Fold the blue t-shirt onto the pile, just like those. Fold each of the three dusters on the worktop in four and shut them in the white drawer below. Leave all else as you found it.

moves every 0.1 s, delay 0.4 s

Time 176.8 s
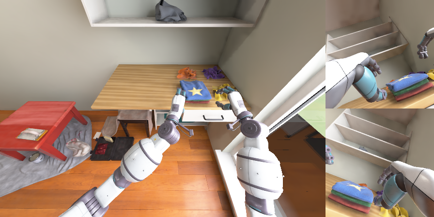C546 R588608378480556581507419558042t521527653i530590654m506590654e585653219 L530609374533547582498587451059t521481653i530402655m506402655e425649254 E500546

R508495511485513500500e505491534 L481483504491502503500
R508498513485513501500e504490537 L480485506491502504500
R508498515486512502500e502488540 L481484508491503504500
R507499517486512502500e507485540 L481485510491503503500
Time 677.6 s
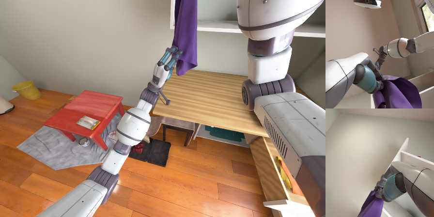C546 R520484388482578560478437575000t520546654i531561654m507561653e589559325 L517543372562446557514579559000t519454654i530438655m506439654e434641274 E500546

R500515516498499500500 L494502496493499502500
R500516516498500500500 L494502497492499503500
R499517516498500500500 L494502498492499503500
R498517515 L494501497492499503500
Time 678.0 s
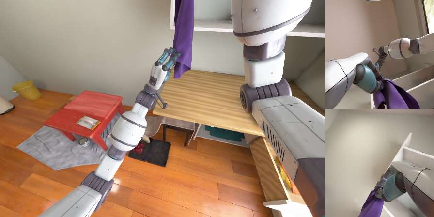C546 R521489395481579558478439576000t520546654i531561654m507561653e588562324 L514544370563455563509585551000t519454654i530438655m506439654e428643269 E500546

R499518515498499501500 L494501498491499503500
R500518515498499501500 L494501498491499504500
R499518515498500500500 L494502499491499503500
R498519515498500500500 L494502499491499503500
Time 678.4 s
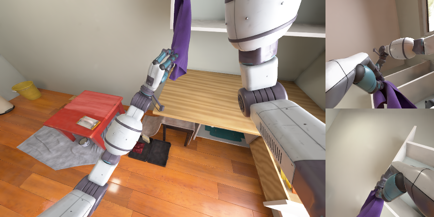C546 R520496401480581555477441578000t520546654i531561654m507561653e588566324 L512545369564465568505591541000t519454654i530438655m506439654e423644266 E500546

R498519514498499500500 L494502500491499503500
R499519514498499501500 L494501500491498504500
R499519514498500501500 L495501501491498504500
R498519513498500500500 L495501501491499503500
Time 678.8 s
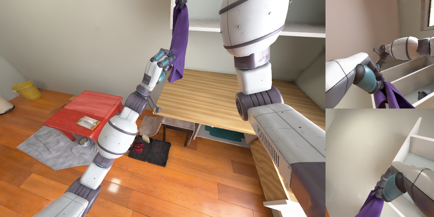C546 R520504407480583553477444579000t520546654i531561654m507561653e587570323 L510546369564478573500596529000t519454654i530438655m506439654e416643263 E500546

R498519513498499500500 L495500501491499503500
R498520513497499500500 L495501502491499504500
R498520513 L495500502491499504500
R498519513498500501500 L495500502491499503500
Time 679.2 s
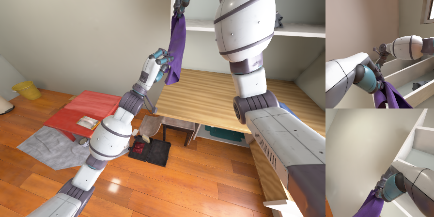C546 R519512413478584550477446581000t520546654i531561654m507561653e586574322 L508547369564491577494598517000t519454654i530438655m506439654e410641263 E500546

R498519512498500501500 L495500502491499503500
R498519512498499500500 L495501503491498504500
R498520512498499500500 L495500503491498504500
R498520511498500500500 L496500503491499503500
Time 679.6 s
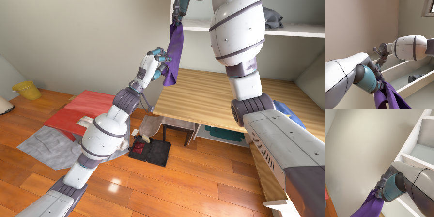C546 R519520418478586546476449583000t520546654i531561654m507561653e585577321 L506548370563504578489599504000t519454654i530438655m506439654e403638264 E500546

R498519511498500500500 L496500504491499503500
R498518510498499500500 L496499504492499503500
R498518510498499501500 L496500503492499503500
R498518510498500501500 L496500504492499503500
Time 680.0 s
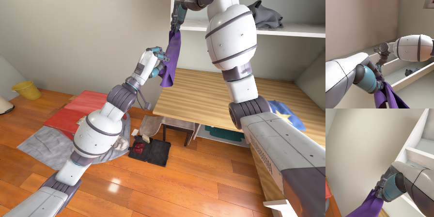C546 R518528423477587543475452584000t520546654i531561654m507561653e584580320 L504549371560517578484598490000t519454654i530438655m506439654e397634267 E500546

R498517509498500500500 L497499504492499503500
R498517508498500500500 L496499504492499503500
R498516508498499500500 L497500504492499503500
R498516508 L497500504493499503500
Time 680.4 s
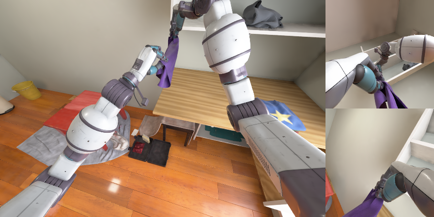C546 R517536428476588540475454585000t520546654i531561654m507561653e583583320 L502550373558529576480596479000t519454653i530438655m506439654e392628271 E500546

R498515507499500500500 L497499504493499503500
R498515507498500501500 L497499503494499503500e488483511
R499514506 L498499503494500503500
R499512505499500500500 L498499504495500502500
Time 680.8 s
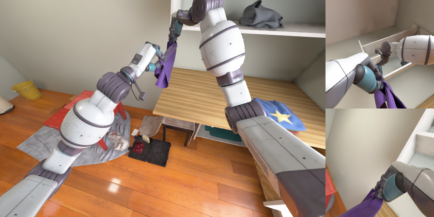C546 R516543431476590537474457586000t520546654i531561654m507561653e582585319 L501550375556540573477592468000t519454653i530438655m506439654e388623276 E500546

R499507503 L499499502496500501500
hold
R500500500
hold
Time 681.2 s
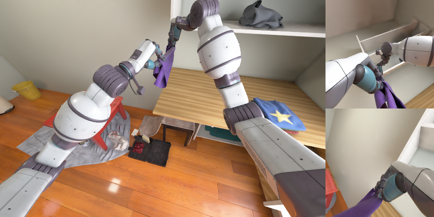C546 R515549434475590535474459587000t520546654i531561654m507561653e581586319 L499551376553548570473588460000t519454653i530438655m506439654e384616280 E500546

hold
hold
hold
hold
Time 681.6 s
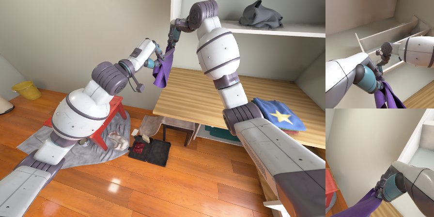C546 R515550434475590535474459587000t520546654i531561654m507561653e580587319 L499550377553550569473586458000t519454653i530438655m506439654e383614282 E500546

hold
Lm500493500
hold
Lm500492500
Lm500492500
Lm500492499
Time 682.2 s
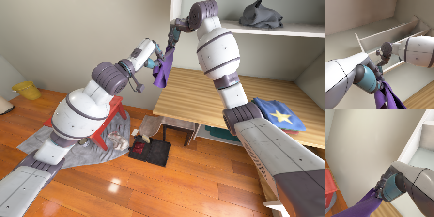C546 R515550434475590535474459587000t520546654i531561654m507561653e580587318 L499550377553550569473586458000t519454653i530438655m506439654e383614282 E500546

Lm500493499
Lm500492500
Lm500491501
Lm500490501
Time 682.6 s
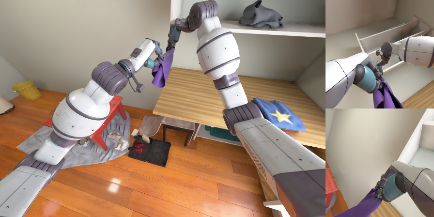C546 R515550434475590535474459587000t520546654i531561654m507561653e580587318 L499550377553550569473586458000t516450652i530438655m506427654e383614282 E500546

Lm500491500
Lm500494500
hold
hold
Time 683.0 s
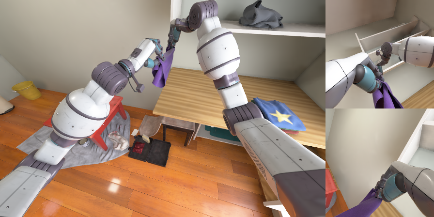C546 R515550434475590535474459587000t520546654i531561654m507561653e580587318 L499550377553550569473586458001t515449652i530438655m506416654e383614282 E500546

hold
hold
hold
hold
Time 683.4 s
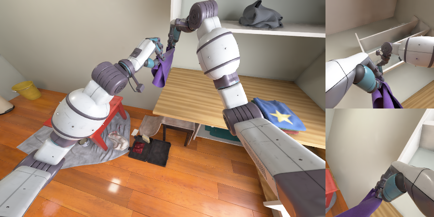C546 R515550434475590535474459587000t520546654i531561654m507561653e580587318 L499550377553550569473586458004t514448651i530438655m506409654e383614282 E500546

hold
hold
hold
hold
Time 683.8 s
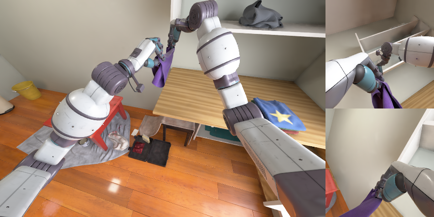C546 R515550434475590535474459587000t520546654i531561654m507561653e580587318 L499550377553550569473586458004t514447651i530438655m506409654e383614282 E500546

hold
hold
hold
hold
hold
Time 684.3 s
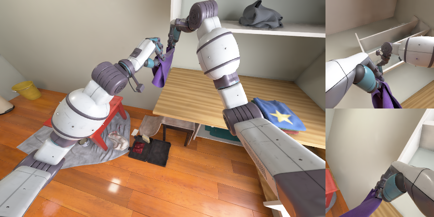C546 R515550434475590535474459587000t520546654i531561654m507561653e580587318 L499550377553550569473586458004t514447651i530438655m506409654e383614282 E500546

hold
Lm500490500
Lm500486502
Lm500485502
Lm500485501
Lm500484500
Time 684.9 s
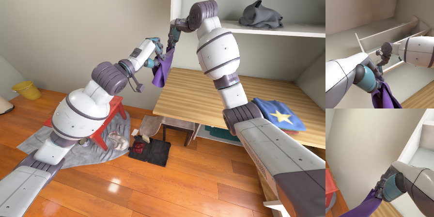C546 R515550434475590535474459587000t520546654i531561654m507561653e580587318 L499550377553550569473586458004t514447651i530438655m506408654e383614282 E500546

Lm500484500
Lm500486498
Lm500490498
hold
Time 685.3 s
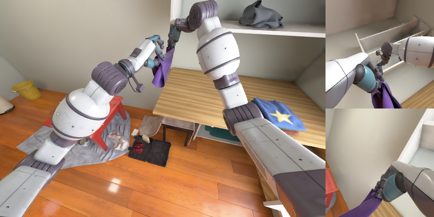C546 R515550434475590535474459587000t520546654i531561654m507561653e580587318 L499550377553550569473586458014t514447651i530438655m506388656e383614282 E500546

hold
hold
hold
hold
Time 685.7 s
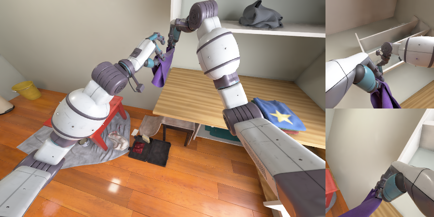C546 R515550434475590535474459587000t520546654i531561654m507561653e580587318 L499550377553550569473586458021t513445650i530438655m506371655e383614282 E500546

hold
hold
hold
hold
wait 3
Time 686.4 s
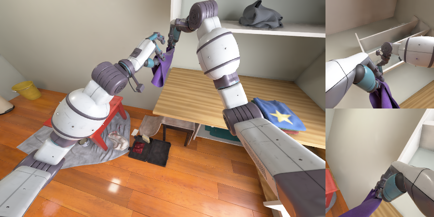C546 R515550434475590535474459587000t520546654i531561654m507561653e580587318 L499550377553550569473586458020t513444650i530438655m506370654e383614282 E500546

hold
hold
hold
hold
hold
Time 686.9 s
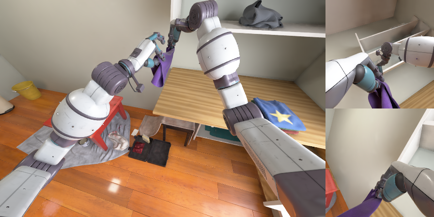C546 R515550434475590535474459587000t520546654i531561654m507561653e580587318 L499550377553550569473586458020t513444650i530438655m506370654e383614282 E500546

L500500500501500500500
R500495498 L500501498503500499500
R501491495501500500500 L501502496505500498500
R501487492 L502503494507501498500
R501486491502500500500 L503503493508501497500
R501484491502500500500 L502504494508501497500
R501485491502501499500 L502504494508501497500
R500484490502501499500 L503504494509501497500
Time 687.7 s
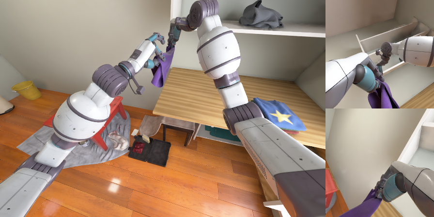C546 R515548433475590536474458587000t520546654i531561654m507561653e580587319 L499551376553547570474588461020t512444650i530438655m506370654e384616280 E500546

R500484489502500500500 L503505494509501496500
R501483488502500500500 L503505494510501496500
R501482488502501500500 L504504495510501496500
R500482488502501500500 L504504495510501496500
